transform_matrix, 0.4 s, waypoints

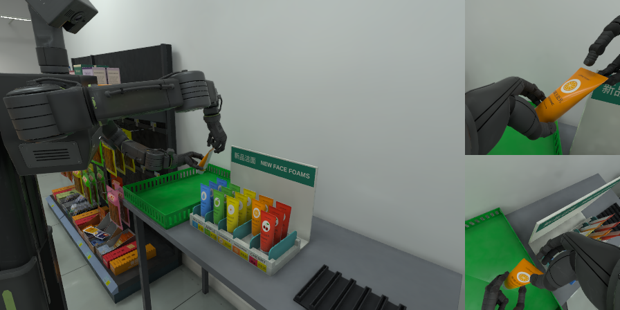R 514 167 274, -27 48 -84, 66 -54 -52, 25, tips 13 21 105, 20 59 105, 5 58 105, -9 34 56, -18 32 50. L 483 220 185, 81 -37 -46, -54 -78 -32, 33, tips 12 -16 104, 19 -62 105, 5 -60 105, -8 -36 47, -18 -35 43. Base. Camera 253 -796 535, 32 90 -28, 94 -33 1
right matrix: 0.704 0.658 -0.267 0.514 0.689 -0.543 0.479 0.167 0.171 -0.521 -0.836 0.274; gripper: 0.025; thumb: 0.013 0.021 0.105; index: 0.020 0.059 0.105; middle: 0.005 0.058 0.105; ring: -0.009 0.034 0.056; little: -0.018 0.032 0.050
left matrix: 0.240 -0.536 0.810 0.483 -0.501 -0.783 -0.369 0.220 0.831 -0.317 -0.457 0.185; gripper: 0.033; thumb: 0.012 -0.016 0.104; index: 0.019 -0.062 0.105; middle: 0.005 -0.060 0.105; ring: -0.008 -0.036 0.047; little: -0.018 -0.035 0.043
base: 0.000 0.000 0.000

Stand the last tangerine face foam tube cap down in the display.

right matrix: 0.707 0.651 -0.275 0.510 0.690 -0.550 0.471 0.179 0.155 -0.523 -0.838 0.258; gripper: 0.012; thumb: 0.013 0.028 0.105; index: 0.020 0.053 0.105; middle: 0.005 0.050 0.105; ring: -0.009 0.033 0.055
left matrix: 0.239 -0.535 0.810 0.483 -0.506 -0.781 -0.366 0.220 0.829 -0.323 -0.457 0.185; gripper: 0.018; thumb: 0.015 -0.037 0.099; index: 0.019 -0.050 0.103; middle: 0.005 -0.050 0.102; little: -0.018 -0.035 0.042
